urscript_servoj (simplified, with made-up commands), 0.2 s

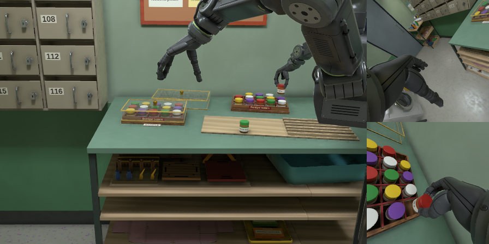R joints 58 106 -92 68 122 -27 -15, 283 -762 104, 0 0 -100, 81 -58 0, 31, tips 13 16 104, 20 59 105, 5 60 106, -9 35 47, -18 35 43. L joints -14 129 30 124 96 -55 59, 462 235 349, 0 0 -100, -100 0 0, 81, tips 13 10 103, 18 -89 104, 3 -90 105, -11 -90 102, -24 -88 86. Torso joints 736. Base. Camera 133 1172 581, 31 -89 -34, -94 -33 1
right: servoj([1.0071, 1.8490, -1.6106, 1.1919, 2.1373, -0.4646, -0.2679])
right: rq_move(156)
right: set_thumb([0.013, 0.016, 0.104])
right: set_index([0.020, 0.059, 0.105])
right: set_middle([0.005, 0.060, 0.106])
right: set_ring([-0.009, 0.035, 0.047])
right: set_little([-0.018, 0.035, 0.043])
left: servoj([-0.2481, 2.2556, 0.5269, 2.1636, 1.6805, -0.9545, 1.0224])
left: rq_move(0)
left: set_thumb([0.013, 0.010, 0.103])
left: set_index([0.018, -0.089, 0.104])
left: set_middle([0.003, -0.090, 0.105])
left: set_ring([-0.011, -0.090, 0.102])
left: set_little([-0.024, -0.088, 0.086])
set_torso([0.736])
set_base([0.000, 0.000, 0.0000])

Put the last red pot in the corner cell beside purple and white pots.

right: servoj([1.0033, 1.8485, -1.6084, 1.1945, 2.1323, -0.4622, -0.2631])
right: rq_move(203)
right: set_thumb([0.012, 0.030, 0.102])
right: set_index([0.019, 0.052, 0.104])
right: set_middle([0.006, 0.053, 0.103])
right: set_ring([-0.009, 0.036, 0.047])
